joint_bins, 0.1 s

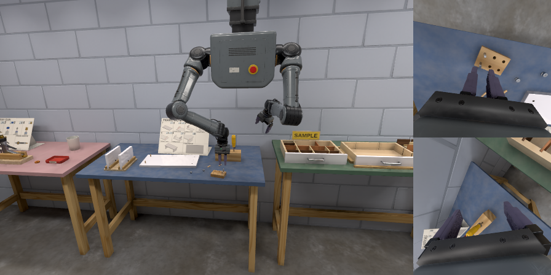R joints -38 1 -12 130 -3 -60 -125, 313 -131 263, 50 22 -84, -55 -67 -50, 94. L joints -41 20 -44 107 34 -60 16, 50 123 89, 1 0 -100, -2 100 0, 24. Torso joints 698. Base. Camera -1364 -53 748, 93 18 -32, 18 -98 -4

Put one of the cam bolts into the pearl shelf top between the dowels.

128 128 128 128 128 128 128 255 128 128 128 128 128 128 128 64 128 128 128 128
